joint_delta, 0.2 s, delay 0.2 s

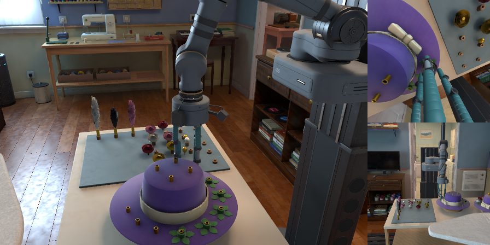R joints -74 84 57 104 -6 22 -30, 466 85 866, 0 0 -100, 26 -97 0, 50. Torso joints 864. Camera 652 831 1336, -20 -89 -41, -98 22 0

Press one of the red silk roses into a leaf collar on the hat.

R581486440488481581430500
